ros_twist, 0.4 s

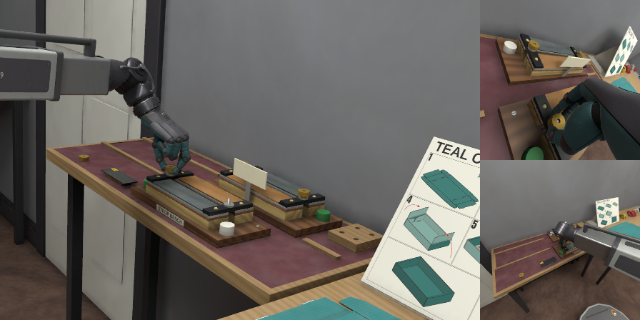R 634 287 77, 0 1 -100, 76 -65 -1, 18, tips 16 31 121, 24 64 123, 6 65 122, -8 28 64, -17 32 56. Base. Camera 200 -1090 527, 39 88 -28, 92 -38 9

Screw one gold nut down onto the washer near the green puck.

twist: {linear: {x: 0.003, y: -0.004, z: -0.001}, angular: {x: -0.01, y: 0.00, z: -2.09}}
gripper: {position: 0.003}
thumb: {thumb_x: 0.000, thumb_y: 0.000, thumb_z: 0.000}
index: {index_x: 0.000, index_y: 0.000, index_z: 0.000}
middle: {middle_x: 0.000, middle_y: 0.000, middle_z: 0.000}
ring: {ring_x: 0.000, ring_y: 0.000, ring_z: 0.000}
little: {little_x: 0.000, little_y: 0.000, little_z: 0.000}
cmd_vel: {linear: {x: 0.000, y: 0.000}, angular: {z: 0.000}}
